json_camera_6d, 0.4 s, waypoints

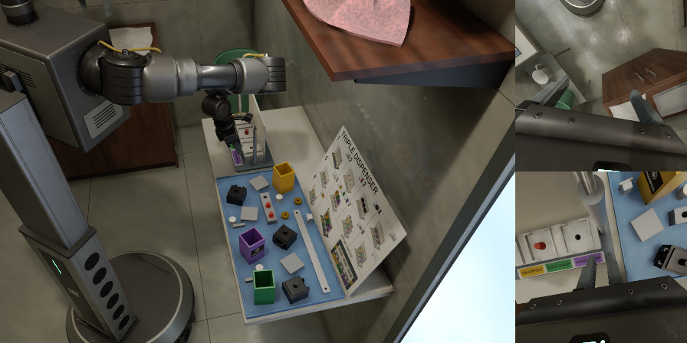R -67 -83 1476, 32 60 74, 23 71 -67, 19. L -598 -600 1515, -1 70 72, -88 -34 32, 110. Camera 1941, 1 -69 -72
{"right": {"position": [-0.067, -0.083, 1.476], "rotation": [0.921, -0.379, -0.090, 0.226, 0.706, -0.671], "gripper": 0.019}, "left": {"position": [-0.598, -0.600, 1.515], "rotation": [-0.469, 0.631, -0.618, -0.883, -0.344, 0.319], "gripper": 0.110}}

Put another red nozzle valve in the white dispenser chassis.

{"right": {"position": [0.007, 0.031, 1.377], "rotation": [0.902, -0.412, -0.129, 0.225, 0.703, -0.674], "gripper": 0.022}, "left": {"position": [-0.598, -0.600, 1.515], "rotation": [-0.468, 0.632, -0.618, -0.884, -0.344, 0.318], "gripper": 0.110}}
